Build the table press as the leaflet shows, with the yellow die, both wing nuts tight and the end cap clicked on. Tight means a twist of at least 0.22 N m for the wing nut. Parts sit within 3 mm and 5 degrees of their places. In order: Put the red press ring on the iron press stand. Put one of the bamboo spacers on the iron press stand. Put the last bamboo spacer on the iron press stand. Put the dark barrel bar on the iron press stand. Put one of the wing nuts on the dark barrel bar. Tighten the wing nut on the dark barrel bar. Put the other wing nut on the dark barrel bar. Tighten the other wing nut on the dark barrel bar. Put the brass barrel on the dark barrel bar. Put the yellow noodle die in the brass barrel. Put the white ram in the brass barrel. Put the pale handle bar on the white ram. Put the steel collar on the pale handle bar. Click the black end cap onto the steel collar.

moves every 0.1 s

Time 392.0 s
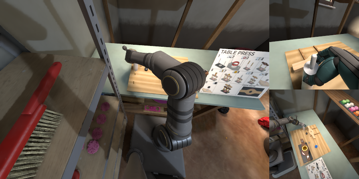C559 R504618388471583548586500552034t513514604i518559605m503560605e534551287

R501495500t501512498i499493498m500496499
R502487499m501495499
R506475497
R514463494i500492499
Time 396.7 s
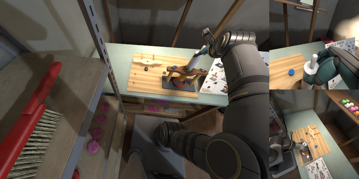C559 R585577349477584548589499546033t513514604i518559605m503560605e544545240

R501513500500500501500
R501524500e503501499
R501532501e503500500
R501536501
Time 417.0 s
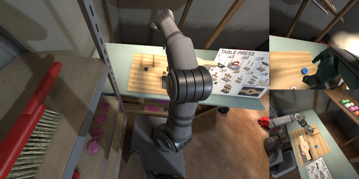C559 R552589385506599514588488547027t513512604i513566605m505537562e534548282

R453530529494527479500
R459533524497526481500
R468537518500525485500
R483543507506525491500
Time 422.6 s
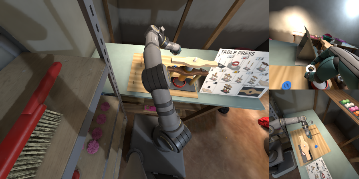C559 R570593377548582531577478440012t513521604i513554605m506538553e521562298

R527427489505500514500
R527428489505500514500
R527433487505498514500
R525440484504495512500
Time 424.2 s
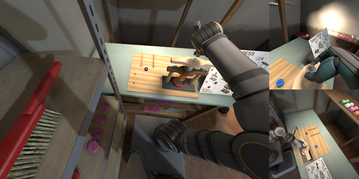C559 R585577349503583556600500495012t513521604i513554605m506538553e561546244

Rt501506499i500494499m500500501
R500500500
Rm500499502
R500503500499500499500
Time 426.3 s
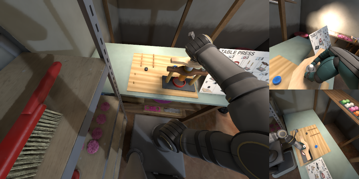C559 R585585348505584555600497495013t514521605i513555606m506537555e560546244

Rt500499500i500501500
Rt500498500i500502500
Rt500498500i500502500
Rt500497500i500503500
Rt500491500i500509500m500500502
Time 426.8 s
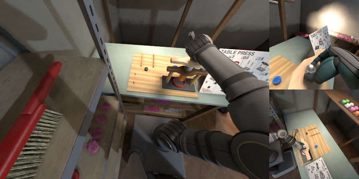C559 R585585348505584555600497495016t514519605i513557606m506537555e560546244

Rt499486499i500512499m500500503
Rt499485499m500500505
Rt498488499i500505499m500500505
Rt499497500m500500504
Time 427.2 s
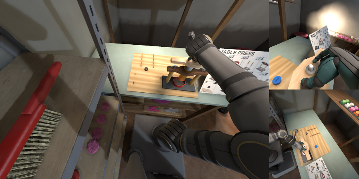C559 R585585348505584555600497495036t513504604i512569605m506537560e560546244

Rt499503500
hold
Rt499505500m500500501
hold
Rt499504501
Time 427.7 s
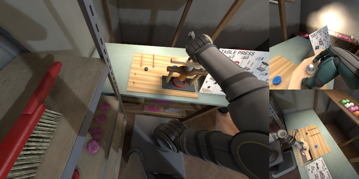C559 R585585348505584555600497495033t513507604i512569605m506537562e560546244

hold
hold
R500497500
R499490498
R493484500500499500500t500501500
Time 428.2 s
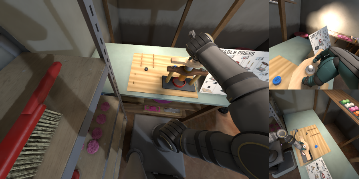C559 R585583348505584555600497495031t512509605i512569605m506537562e560546243

R483481504500497500500e503500502
R470484513500494500500e500498509
R457489522500492501500
R447494530500489501500
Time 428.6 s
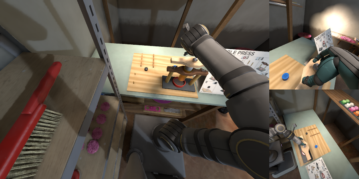C559 R574578353501584555600498502030t512510605i512569605m506537562e559546246

R441497534500487501500
R439500535501486501500
R439504535501485502500
R442514533501486502500
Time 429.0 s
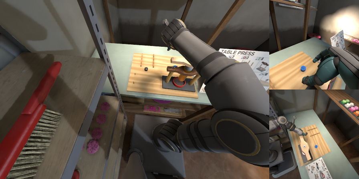C559 R554579364491583554598499518031t512510605i512569605m506537562e553543255

R448529530500488502500
R457545525500491501500
R467557519500494501500
R475564514500496501500
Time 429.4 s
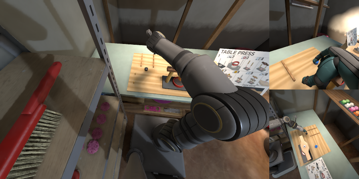C559 R539594372485583553596500528031t512510605i512569605m506537562e544543263

R479567512500497501500
R480568511500497500500
R480569511
R481567511500498501500e463513529
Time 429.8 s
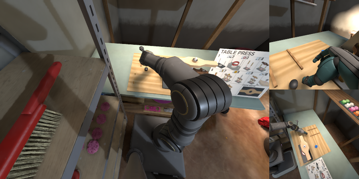C559 R532617376483583553595500531031t512510605i512569605m506537562e535545272

R482562510500498501500
R485551508
R489537506
R494523504
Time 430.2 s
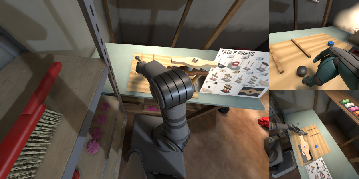C559 R527633379482583553595500532031t512510605i512569605m506537562e524550280

R498512502500499500500
hold
hold
hold
R501504504
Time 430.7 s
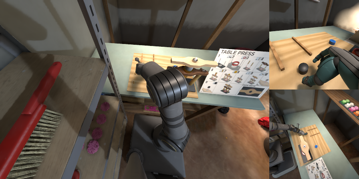C559 R526635379482583553595500533031t512510605i512569605m506537562e522552282

R501508509
R501513514
R501514515
R502514514
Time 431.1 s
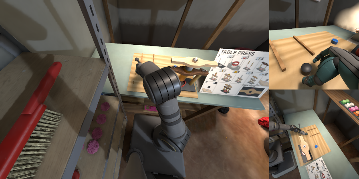C559 R526639383482583552595500533031t512510605i512569605m506537562e519554285

R501511511
R502507507
R501503504
hold
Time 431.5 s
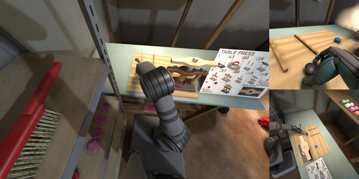C559 R527642386482583552595500533031t512510605i512569605m506537562e517557288

hold
hold
Rt500503499i500495500
hold
Rt500504499i500495500
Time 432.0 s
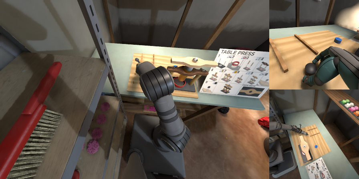C559 R527642386482583553595500533026t513512604i512565605m506537562e517557289

Rt500504500i500495500
Rt500504500i500496500
Rt500504500i500495500
Rt500504500i500496500
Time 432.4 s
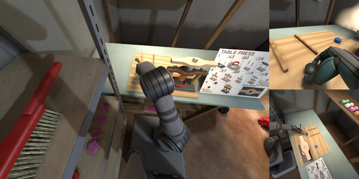C559 R527642386482583553595500533019t513517604i513560605m506537562e517557289

Rt500504500i500496500
Ri500496500
Rt500499500i500499500
Rt500504499i501495499m500500499
Rt501509498i502491498m500500497
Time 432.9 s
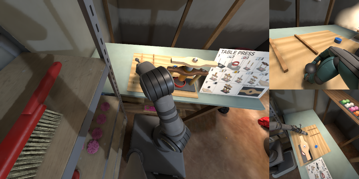C559 R527642386482583553595500533017t513518604i513558605m506537562e517557289

Rt501512498i502489497
Rm500500497
R501496500t501512498i501489497m500500497
R501488500
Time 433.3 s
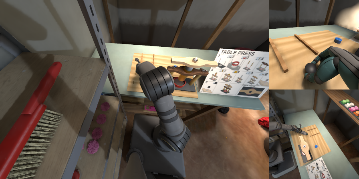C559 R527642386482583553595500533015t513519604i514556605m506537558e518557288

R504477498m500500497
R508465495
R514454492
R519444489m500500498
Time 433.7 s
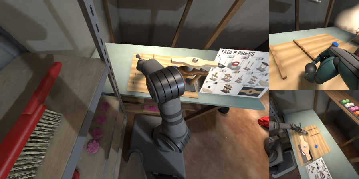C559 R528632385482583553594500533015t513519604i513556605m506537556e523552284

R523437487t501510498i501491498m500500498
R525433485500499500500t500506499i500495499
R526433484t500507499i500493499m500501499
R527434484t501509498i501492498m500501499
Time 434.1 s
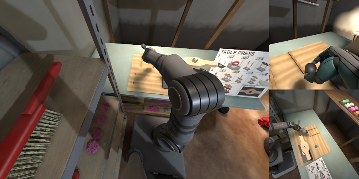C559 R536610380481583553594500533015t513519604i513557605m506537554e535545272

R530437482t501510498i502490498
R535441478t501511497i502489497
R543448474500499500500t500510498i501490498
R550458469t501511498i501489497
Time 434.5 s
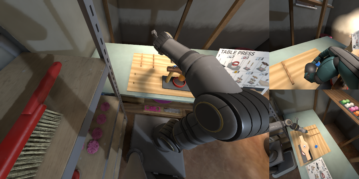C559 R547590373481583552594500534015t513520604i513557605m506538553e547543261

R555467467t500507499i500493498
R558474465t500506499i501494499e534509460
R559478464500499500500t500507498i501493498
R560481463t501509498i502492498
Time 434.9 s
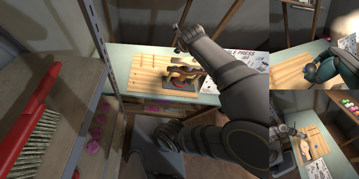C559 R566580361480583552594500535016t513519604i513557605m506538553e558545247

R556483466t501510498i502490498
R548485470t501511497i502490497
R536491478500499499500t501512497i501489497e515511480
R523500486t501513498i501488497
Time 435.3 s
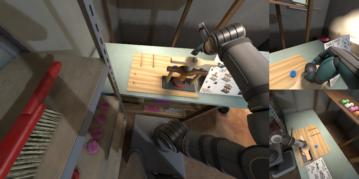C559 R582574350480583552593500536015t513520604i513557605m506538553e564550237

R512505493t500509499i500492498
R506505498499500500500t500505499i500495499
Rm500500501
hold
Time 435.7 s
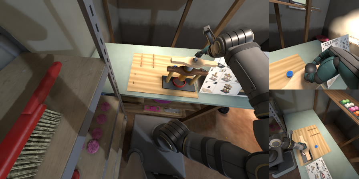C559 R586576348480583552593500536016t513519604i512557605m506538553e566551235

Rt500506499m500500502
hold
hold
R499503501500500499500
R498506502
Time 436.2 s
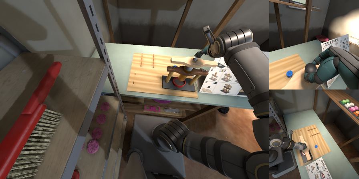C559 R585576348480583552593500536016t513519604i512557605m506538555e566551235

R498509502
R500509501
R501509501
R501508501
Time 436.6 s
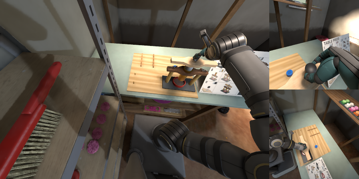C559 R585579349481583552593499536016t513519604i512557605m506538555e565551235

R500508501
R500507500
R500505500
hold
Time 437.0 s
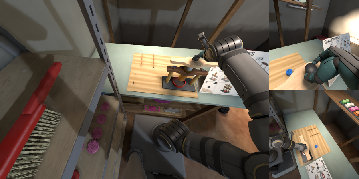C559 R585582349481583552593499536016t513519604i512557605m506538555e565551235

hold
hold
Rt500503500i501497500
Rt501500500i500499500
Rt500499500i500501500
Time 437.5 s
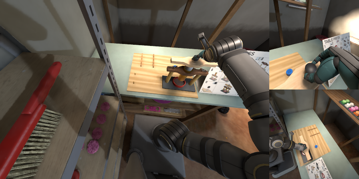C559 R585582349481583552593499536017t513518605i513558606m506538555e565551235

Rt500498500i500501500
Rt500498500i500502500
Rt500497500i500503500
Rt500495500i500507500m500499503
